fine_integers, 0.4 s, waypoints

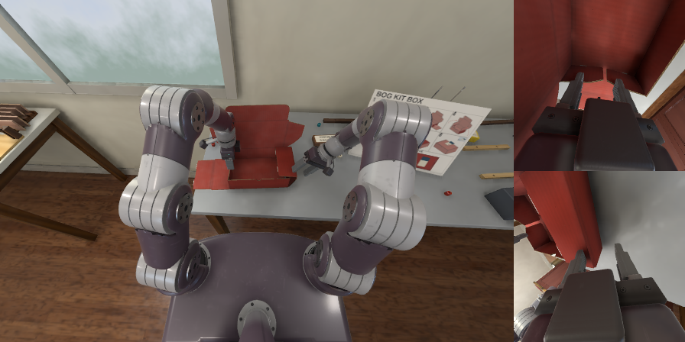R 424 -185 80, -2 52 -85, 3 -85 -52, 55. L 472 111 85, 3 1 -100, -100 -4 -3, 57. Base. Head 0 57. Camera 10 -2 714, 54 0 -84, 0 -100 0
42367,-18531,8004,-25906,-411,207,5511,47230,11119,8452,-22433,21637,-174,5671,0,0,0,11,9946

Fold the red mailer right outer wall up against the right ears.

42233,-13214,8631,-26952,-410,220,5269,46684,11175,7262,-22626,21831,133,5638,7,15,5,12,9944
